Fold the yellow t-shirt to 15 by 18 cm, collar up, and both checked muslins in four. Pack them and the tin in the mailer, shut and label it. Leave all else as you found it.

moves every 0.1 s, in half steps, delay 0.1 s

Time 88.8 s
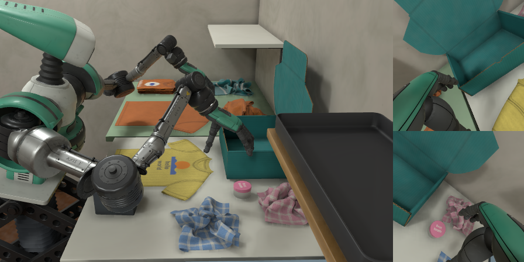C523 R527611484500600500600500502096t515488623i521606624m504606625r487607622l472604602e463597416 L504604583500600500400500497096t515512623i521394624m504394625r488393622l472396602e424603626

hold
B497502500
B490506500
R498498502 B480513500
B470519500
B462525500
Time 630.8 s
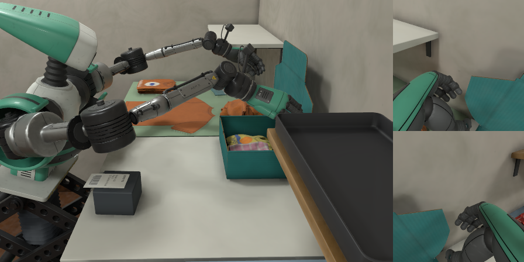C523 R568586489553567552573495432047t515516624i521578625m504578625r488580622l472581610e458569429 L565585610556568451430506429048t515484624i521422625m504422625r487422622l472419609e440579630

R516492493508512500500 L520496512490486498500e514492489
R509494496504506499500
L502496502
R498502500
L500498500
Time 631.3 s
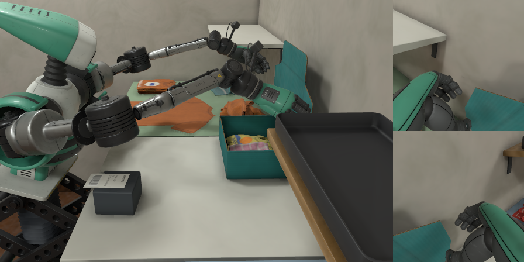C523 R572584487558563551566499425047t515516624i521578625m504578625r488580622l472581610e460568432 L569584613561563452438501422048t515485624i521422625m504422625r487422622l472419609e443578627

hold
R506498501500498500500 L504498499500502500500
R512498502500496500500 L513498498500504500500
R519500506500492500500 L521500496500508502500
R525500509500490500500 L527502497500510502500
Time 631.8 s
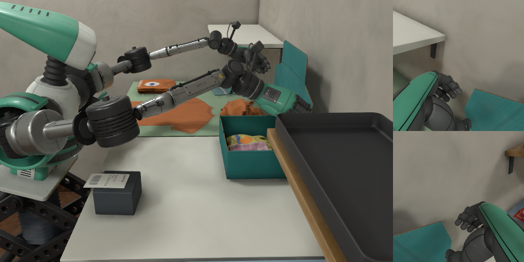C523 R574584487558564551567499426047t515516624i521578625m504578625r488580622l472581610e460568433 L571584612560563452437501423048t515485624i521422625m504422625r487422622l472419609e444578626

R526500511500490500500 L528502493500510500500
R524500513500490500500 L528500491500510500500
R524500515502490500500 L527498489500510500500
R523500517500490500500 L525500486500510500500
R519502518500492500500 L521502486500508500500
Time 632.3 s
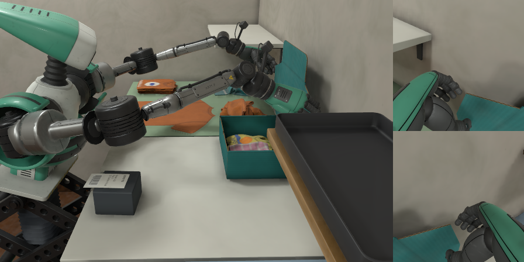C523 R580584491552564557574499433047t515516624i521578625m504578625r488580622l472581610e463571439 L578584610555564446430500429048t515485624i521422625m504422625r487422622l472419609e451578620

R515500517500492500500 L517502487500508500500
R512500512500494500500 L511500488
R506498509500496500500 L508498489500504498500
R503498505
hold
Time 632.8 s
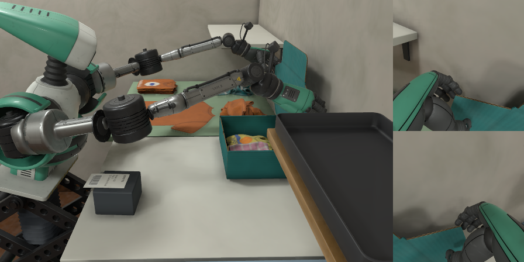C523 R584585494548564560578500438047t515516624i521578625m504578625r488580622l472581610e465572447 L582585607551564443425501434048t515485624i521422625m504422625r487422622l472419609e456578615

R500500500
hold
Rt500503500i500497500m500497500r499497500l500499500 Lt500496500i500503500m500502500r500503500l500502500
Rt500505500i500495500m500495500r499495500l500497500 Lt500494500i500505500m500505500r500505500l500504500
Ri500495500m500495500r500495500l500496500 Lt500494500i500505500r500505500l500504500
Rt500504500i500495500m500495500r500494500 Lt500495500i500505500m500505500r500505500l500504500
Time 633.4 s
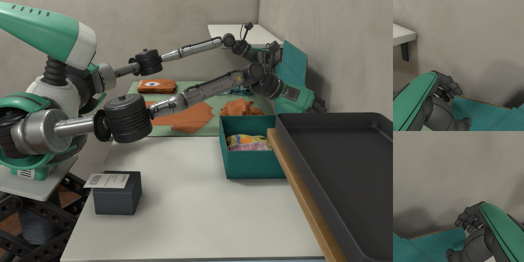C523 R584585495548564560578500438045t515517624i521577625m504577625r487578622l472581610e465572447 L582585607551564443425501434045t515483624i521423625m504423625r487423622l472420609e456578614

Rt500504500i500495500m500495500r500494500l500496500 Lt500496500i500505500m500505500r500505500l500504500
Rt500504500i500495500m500495500r500494500l500496500 Lt500496500i500505500m500505500r500505500l500504500
Rt500504500i500495500m500495500r500494500l500496500 Lt500496500i500505500m500505500r500505500l500505500
Rt500504500i500495500m500495500r500494500l500496500 Lt500496500i500505500m500505500r500505500l500505500
Rt500505500i500495500m500495500r500494500l500496500 Lt500496500i500505500m500505500r500505500l500505500
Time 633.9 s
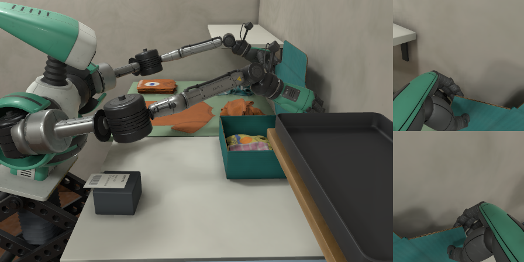C523 R584585495548564560578500438029t515524625i521568625m504568625r487568622l472574610e465572447 L582585607551564443425501434028t515475624i521432625m504432625r487432622l472427609e456578614

Rt500505500i500494500m500495500r500494500l500496500 Lt500496500i500505500m500505500r500505500l500505500
Rt500505500i500494500m500495500r500499500l500495500 Lt500496500i500505500m500505500r500505500l500506500
Rt500505500i500494500m500494500l500495500 Lt500496500i500505500m500505500r500502500l500506500
Rt500505500i500494500m500494500l500494500 Lt500496500i500506500m500505500r500499500l500506500
Rt500505500i500494500m500500499l500494500 Lt500495500i500506500m500505500r500499500l500506500
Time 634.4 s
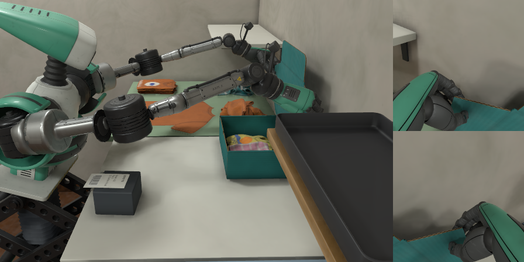C523 R584585494548564560578500438015t515531625i521560626m504561626r487563622l472567610e465572447 L582585607551564443425501434015t515469624i521439626m504439625r487438622l472436609e456578615

Rt500505500i500494500m500501499l500494500 Lt500497500i500506500m500505500l500506500
Rt500505500i500494500l500494500 Lt500501500i500506500m500500499l500506500
Rt500503499i500498499m500496499r500498499l500491500 Lt500497499i500502499m500502499r500501500l501506500
Rt501507497i500495497 Lt501492498i500502499
Rt502512496i499492496m500495499 Lt501486496i500503498m500503499r500502499
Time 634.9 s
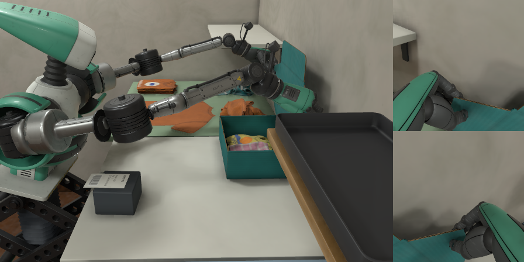C523 R584585495548564560578500438009t515534625i521556627m504560625r487564622l472558610e465572447 L582585607551564443425501434009t515468625i521447626m504442625r487437622l472445610e456578615

Rt502511496i499495496 Lm500504498r500503499
Rt501508497i500500499 Li499504498m500505498
Rt501508498r501498499
Rt501509498i500498500m500496499
Rt502509497m500496498 Li500501500
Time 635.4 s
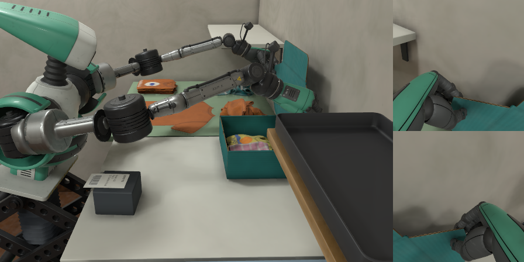C523 R584585495548564560578500438003t515537624i521552624m504558625r487563621l472553610e465572447 L582585607551564442425501434004t515464624i521449624m504443625r487437621l473447609e456578614

Ri500497499m500495498l500499500
Rt502510497i500496499m501495498
R498498500r500499500
L498500500
R498498500
R496498499 L498500500
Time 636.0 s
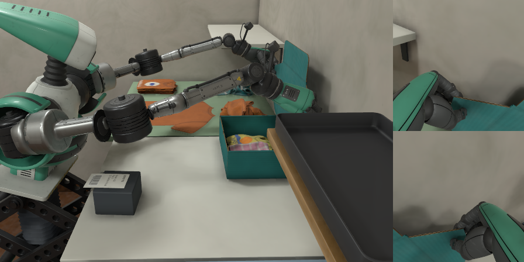C523 R584585495548564560578500438003t515537624i521551625m504557625r488563621l472552610e465572447 L582585607551564443425501434004t515464624i521448625m504443625r487437621l473447609e456578615

L496500499
R496498499m500494498r500498500l501499500
R496500501 L496500501
R496500501 L496500501
R496500501 L496500499
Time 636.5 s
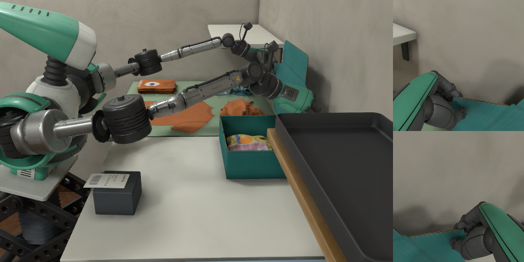C523 R583585495548564560578500438002t515537624i521551625m505557625r488563621l472552610e465572446 L581585606551564443425501434003t515464624i521448625m504443625r487438621l473447609e455578616

R496500501 L496500499
R496500501 L496500499
R496498501r500497499 L496500499
R496498501 L496500499
hold
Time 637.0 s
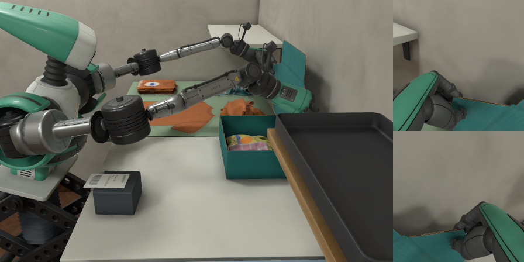C523 R582585495548564560578500438002t515537624i521551625m504557626r488563622l473551610e464572444 L580585606551564443425501434003t515464624i521448625m504443625r487438621l473447609e454578617

hold
hold
hold
Rt503511497m500494497
R499500504 Lm500505498r501503499l500501500
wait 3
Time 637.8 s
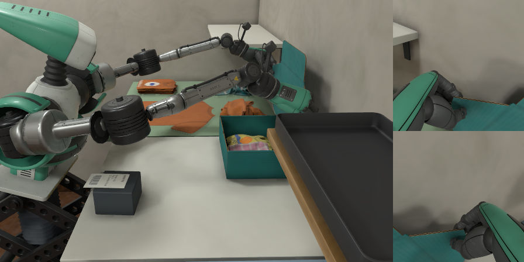C523 R582585495548564560578500438002t515537624i521551625m504557625r487562621l473551610e464572444 L580585606551564443425501434003t515463624i521448625m504443625r487438621l473448610e454578617

R493500503500502500500 L494500497500498502500
R487500506 L487500495
R480500508500504500500 L481500492500496500500
R478500510500506500500 L478500490500494500500
R475500514502508500500i499498499m500493496 L478500486498492500500e477494522
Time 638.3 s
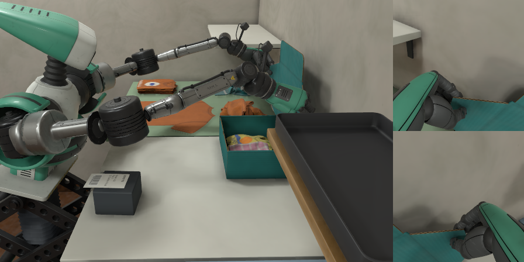C523 R580585495549564559577499437001t516538624i521551625m504557625r487562621l473551610e464572442 L578585606552564444426501433002t515463624i521448625m503443625r487437621l473448609e452579619

R475500515502508500500e494486489 L477498483498492500500m501506497
R476500520500508500500 L477498479498494500500
R477498522500506500500 L480498478500494500500
R477502524502506500500t502507497i500495498 L480500478500492500500t503495499i500504498
R479500523502508500500 L483500474500492500500
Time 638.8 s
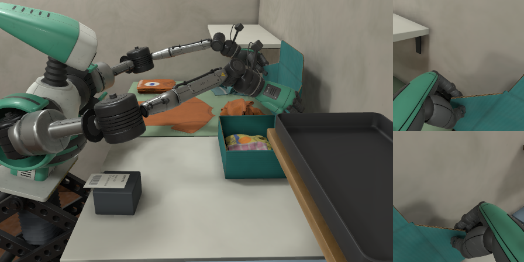C523 R574585499554564555572499431000t516540624i520553625m504556624r487560621l473551610e462569439 L572585603557564448432501427000t514459622i521446625m504444624r488439621l473448609e446578625

R482500521500508500500 L485500475498494500500t502496499i500506498r500499500
R486500520500506500500 L488500477498494500500m500504499
R488502518500506500500 L491500482500496500500i499507498
R491502515t501507498i500494498m500498499r500501501 L493500484500498500500
Lm500502499
